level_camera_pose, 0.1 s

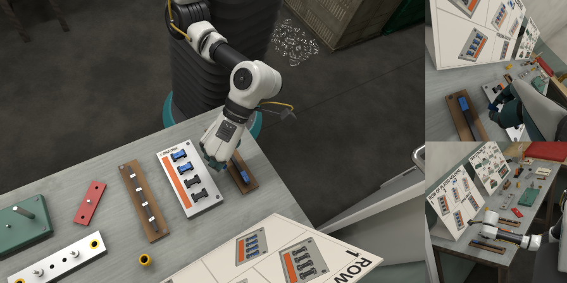R 68 632 280, -3 100 -4, -51 -5 -86, 2, tips 15 35 125, 16 59 126, 7 44 66, -10 41 59, -21 40 53. Base. Camera 684, 7 88 47, 100 -8 0
R517658320497600496449495414002t500500500i500500500m500500500r500500500l500500500 B500500500

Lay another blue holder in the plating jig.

R509657316500600494494494400000t501509497i501491497m500500499r499500499l500501500
